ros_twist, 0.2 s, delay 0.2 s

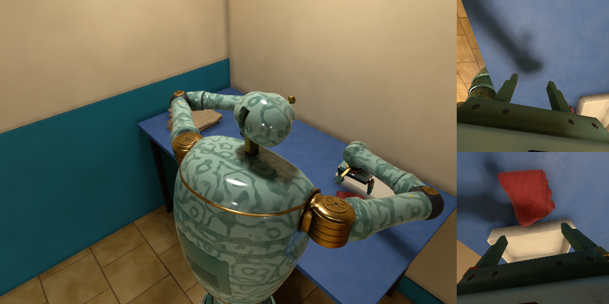R 559 -181 905, 33 -6 -94, 13 99 -2, 110. L 425 222 1002, 8 -5 -100, 87 -49 9, 60. Base. Camera -451 -370 1778, 61 52 -61, 63 -78 -4

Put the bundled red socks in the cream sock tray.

right_twist: {linear: {x: -0.078, y: 0.016, z: -0.005}, angular: {x: 0.01, y: 0.05, z: 0.00}}
right_gripper: {position: 0.110}
left_twist: {linear: {x: 0.000, y: 0.000, z: 0.000}, angular: {x: 0.00, y: 0.00, z: 0.00}}
left_gripper: {position: 0.060}
cmd_vel: {linear: {x: 0.000, y: 0.000}, angular: {z: 0.00}}
